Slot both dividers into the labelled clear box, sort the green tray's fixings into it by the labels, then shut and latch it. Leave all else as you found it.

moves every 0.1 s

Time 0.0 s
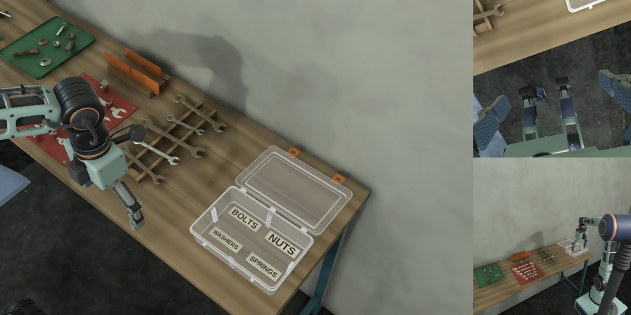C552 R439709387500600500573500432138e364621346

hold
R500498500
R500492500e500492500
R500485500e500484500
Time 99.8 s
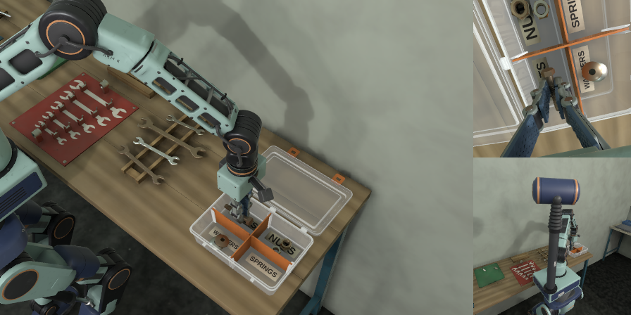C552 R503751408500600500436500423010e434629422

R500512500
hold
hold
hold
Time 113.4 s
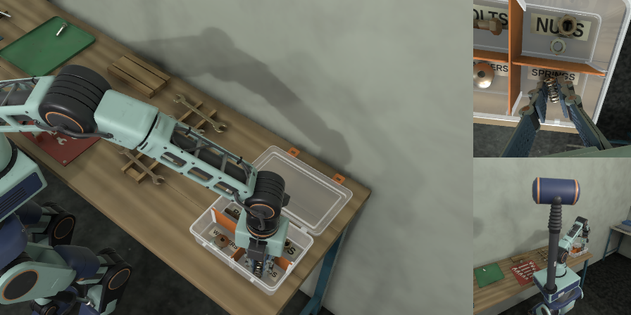C552 R512754376500600500596500471018e437643392

R501500500500500500508
R500500500
hold
R500498500
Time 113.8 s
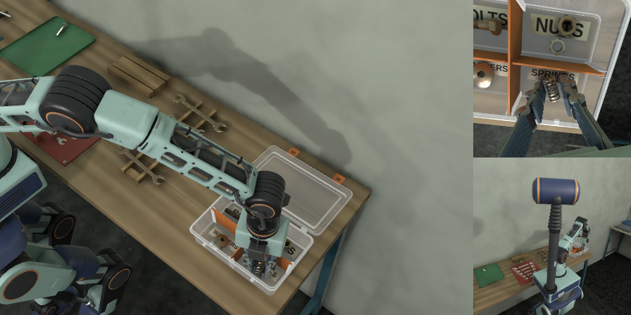C552 R513754376500600500596500471026e437643392

R500487500
R500474500
R500460500
R498454503
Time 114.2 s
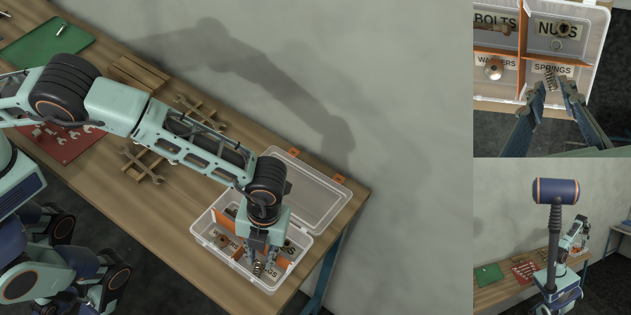C552 R513741376500600500596500471026e435638393

R489458515e483470506
R479470529
R473485539500501500500
R470496544
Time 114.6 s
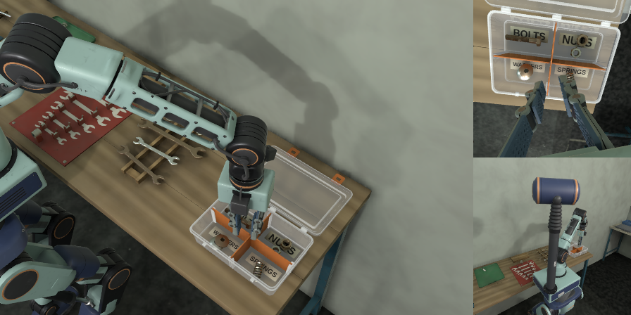C552 R503730389501600500596499471026e426623398

R468501547
R469501547
R471500547
R471500547
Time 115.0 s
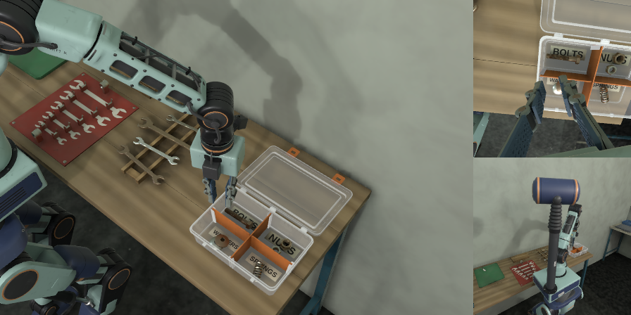C552 R491731407501600500596499470026e418612407

R471500548
R472499548
R472499548
R471500548501501501500
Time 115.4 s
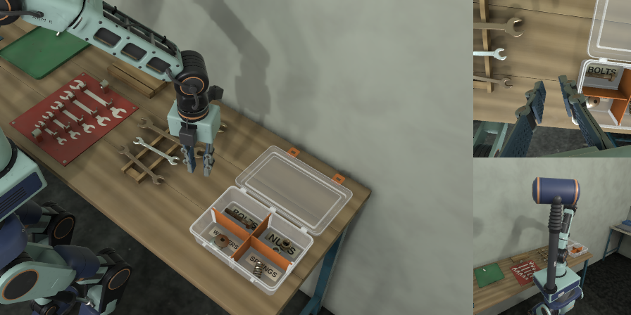C552 R477730430501600500595499470026e411606417

R472500548
R472500548
R471500549
R471500548
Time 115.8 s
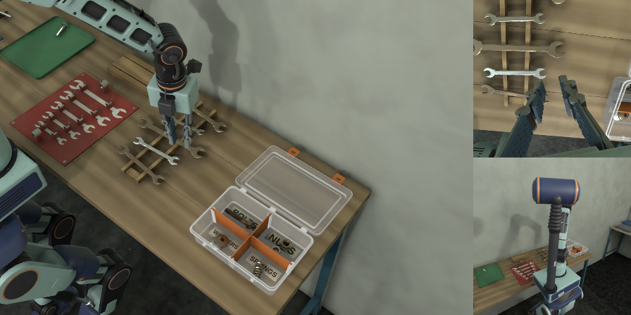C552 R464731451500600500595500470026e405602425

R470500547
R470500547500501500500
R470500547
R469500547e494499514
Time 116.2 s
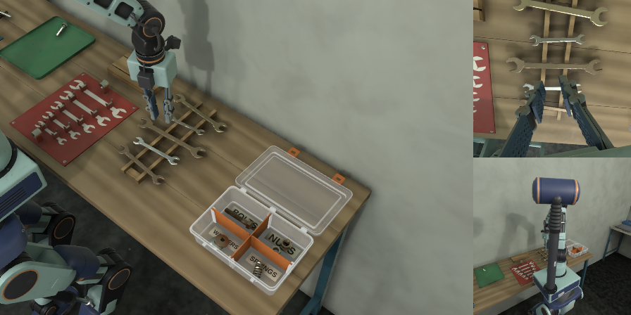C552 R451731472501600499595499469026e400601433

R469500546
R468500546
R467500546
R467500546
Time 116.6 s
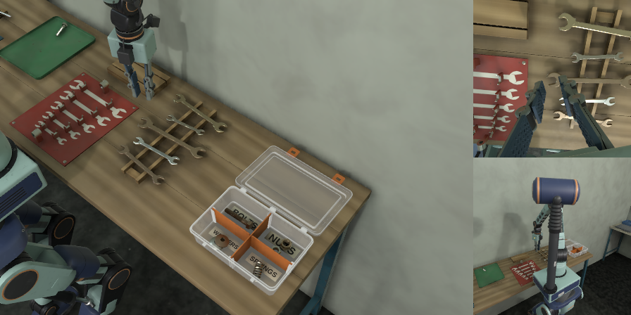C552 R437731491501600499595499469026e397601441

R467500545
R467500545501501501500
R466500544
R465500545
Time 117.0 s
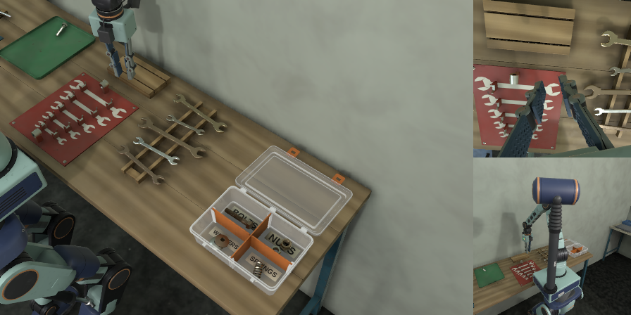C552 R422730511500600500595500468026e395603450

R464500544
R465500544
R464500543
R464501543
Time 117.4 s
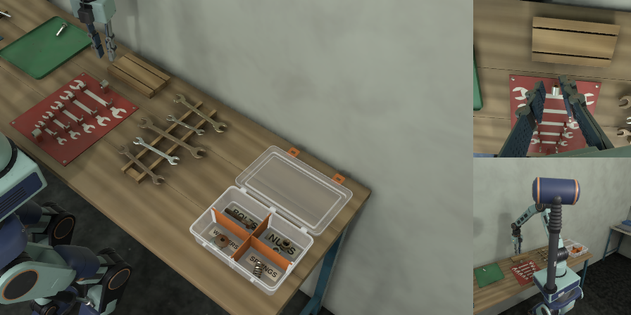C552 R408730528500600500595500468026e392606461

R464501542500501500500
R464500543
R464500543501500500500
R464500543
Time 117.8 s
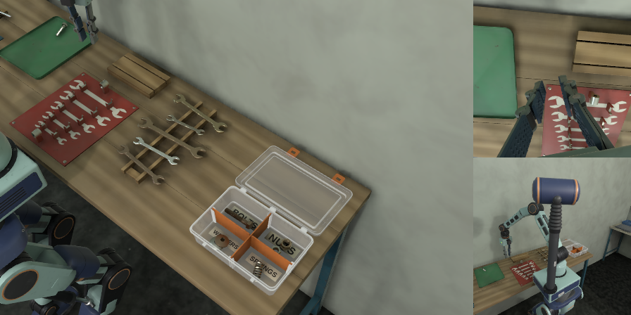C552 R391730549500600499594500467026e387613474

R464501542e490519527
R464501542e489522528
R465501543501501500500e485524529
R465500544e482527530
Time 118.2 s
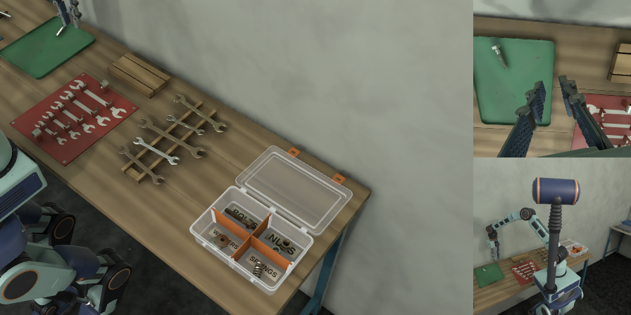C552 R375731567500600499594500466026e382622487

R465501544e481531530
R467502544
R469502543
R472503539
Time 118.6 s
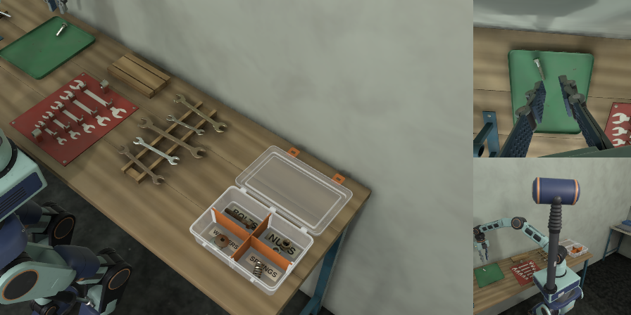C552 R361731586500600499594500466026e372638500

R480508529
R490513517
R497509507
hold
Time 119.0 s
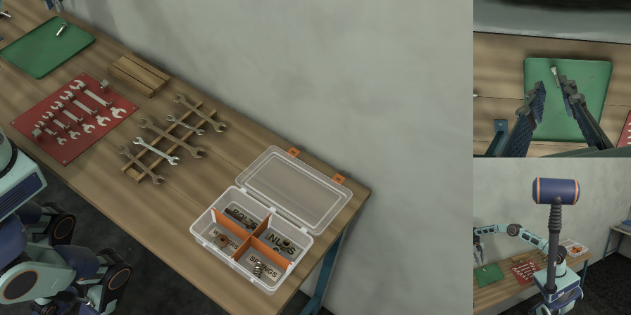C552 R356735592500600500594500466026e366651506

hold
hold
R502509498500500500494
R503519496
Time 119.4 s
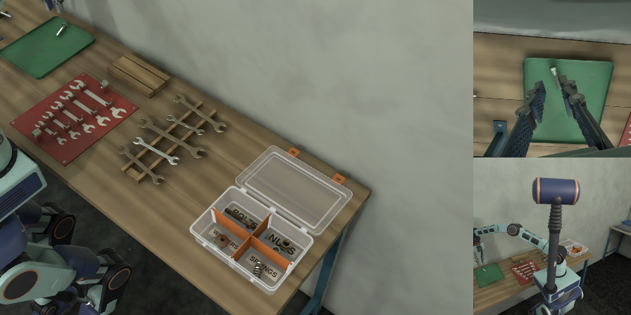C552 R357738591500600500594500466024e367650506

R503528495
R502530496500499500500
R502528497
R501525499
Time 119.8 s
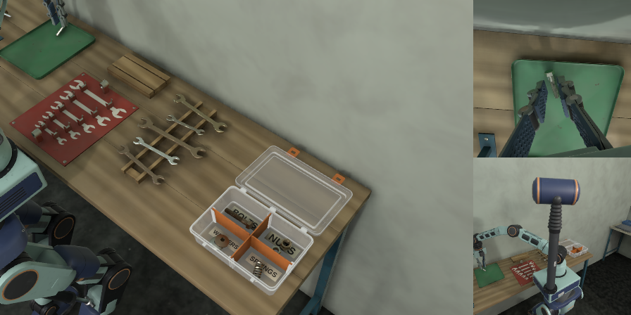C552 R358750590500600500594500467020e368653507

R500518499
R500512500
R500506500
hold
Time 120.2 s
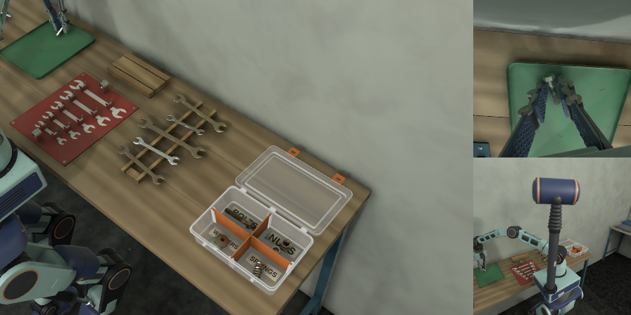C552 R357754590500600500594500467020e368656508

hold
hold
R500500500500500500480
hold
hold
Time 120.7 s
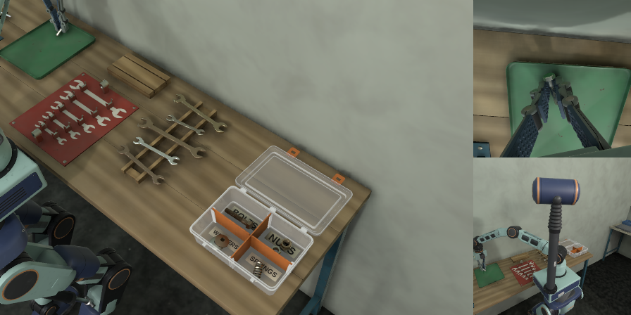C552 R357754590500600500594500467009e368656508

hold
hold
hold
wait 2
R501488500
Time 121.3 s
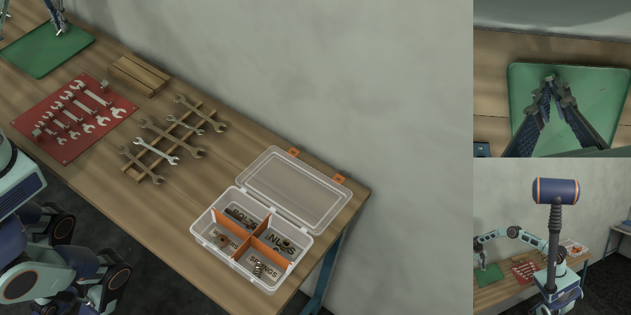C552 R357754590500600500594500467008e368656508

R503475497
R509465489
R516464479
R524468470500499500500
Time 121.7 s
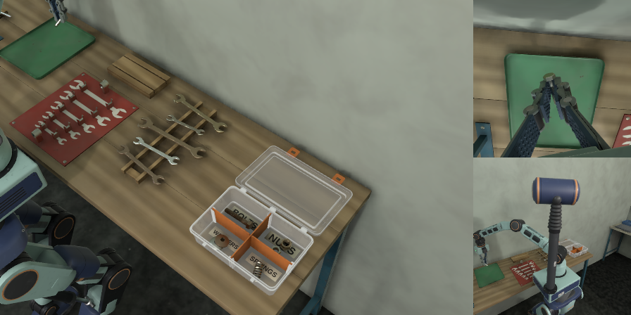C552 R363740583500600501595500467008e371643502

R529475464
R532481461499499500500e524462470
R532484460499499501500
R533488459499498501500
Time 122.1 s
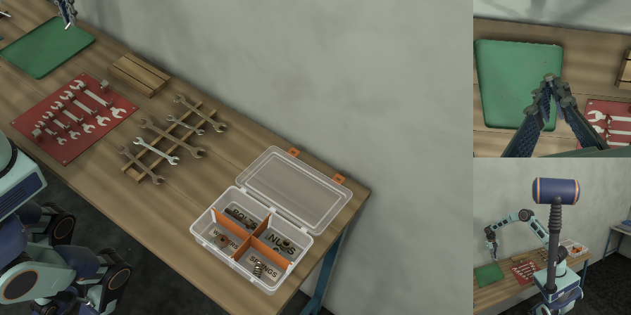C552 R376732566500600501595501469008e381625489

R533492458
R534497458499499500500
R534499458
R535499458499499499500
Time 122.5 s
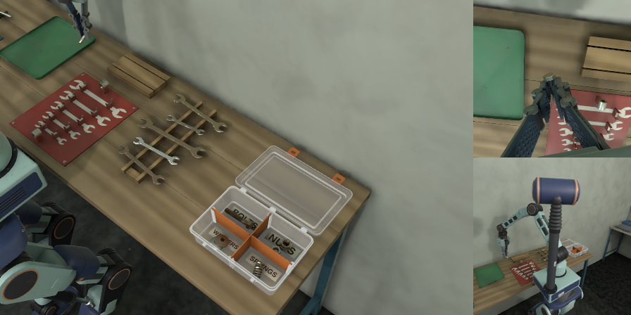C552 R391731548500600501596501471008e388614476

R534499458
R533500458499499500500
R535500457499498500500
R535499458
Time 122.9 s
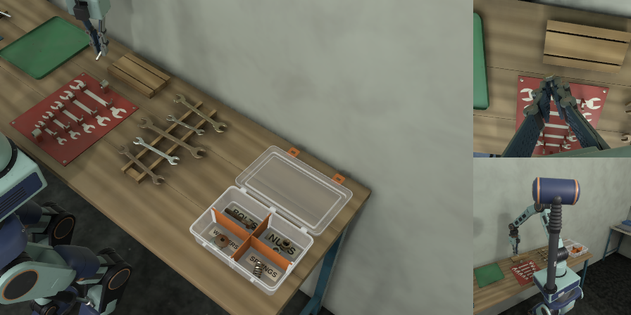C552 R406730530500600501596500473008e392607463

R534499459499499500500
R533500459
R534500457499499500500
R534500457
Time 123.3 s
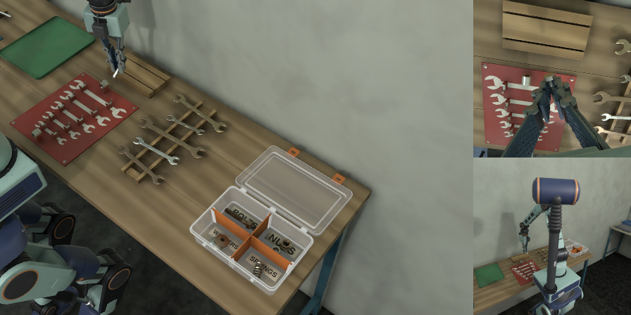C552 R421730512500600500597500474008e394603452

R534500458500499500500
R534500458500499500500
R534500458499499500500
R534500457499499499500
